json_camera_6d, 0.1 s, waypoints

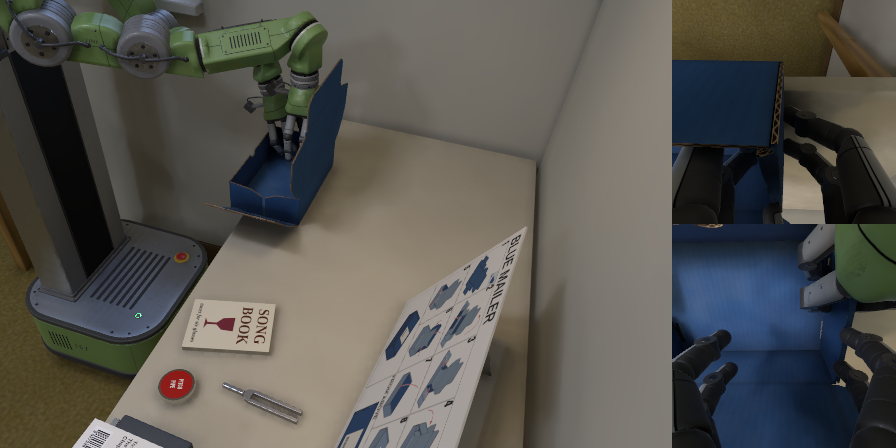R -70 -183 1262, -2 76 65, 30 -61 73, 102, tips 19 -58 147, 18 61 145, -18 59 146, -18 -58 147. L -101 -190 1363, 29 80 52, 33 -59 74, 2, tips 18 4 144, 18 -15 141, -18 -14 144, -18 4 144. Base. Camera 802, 6 -74 -67
{"right": {"position": [-0.070, -0.183, 1.262], "rotation": [-0.955, -0.210, 0.212, 0.297, -0.612, 0.733], "gripper": 0.102, "thumb": [0.019, -0.058, 0.147], "index": [0.018, 0.061, 0.145], "middle": [-0.018, 0.059, 0.146], "ring": [-0.018, -0.058, 0.147]}, "left": {"position": [-0.101, -0.190, 1.363], "rotation": [-0.899, 0.047, 0.436, 0.326, -0.595, 0.735], "gripper": 0.002, "thumb": [0.018, 0.004, 0.144], "index": [0.018, -0.015, 0.141], "middle": [-0.018, -0.014, 0.144], "ring": [-0.018, 0.004, 0.144]}, "base": [0.000, 0.000, 0.000]}

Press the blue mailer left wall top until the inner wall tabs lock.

{"right": {"position": [-0.078, -0.167, 1.272], "rotation": [-0.955, -0.210, 0.209, 0.293, -0.576, 0.763], "gripper": 0.089, "thumb": [0.019, -0.058, 0.147], "index": [0.018, 0.056, 0.147], "middle": [-0.018, 0.058, 0.147], "ring": [-0.018, -0.058, 0.147]}, "left": {"position": [-0.101, -0.190, 1.363], "rotation": [-0.900, 0.043, 0.433, 0.327, -0.591, 0.737], "gripper": 0.000, "thumb": [0.018, -0.021, 0.127], "index": [0.018, 0.022, 0.114], "middle": [-0.018, 0.021, 0.122], "ring": [-0.018, -0.031, 0.117]}, "base": [0.000, 0.000, 0.000]}
